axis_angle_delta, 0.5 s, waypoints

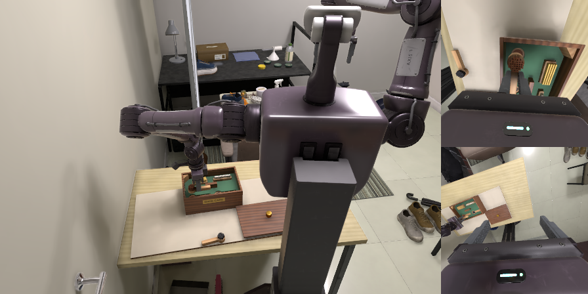R 476 -121 1457, 0 0 -100, 0 -100 0, 110. L 290 397 944, 0 -1 -100, 97 25 0, 15. Base. Camera -655 174 1878, 80 10 -60, 10 -99 -3

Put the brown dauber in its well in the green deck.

right position: 0.0 -0.1 0.0
left position: 0.6 0.3 -3.4; rotation: 0.11 -0.06 -0.99 0.9; gripper: 0.0
base: 0.0 0.0 0.0
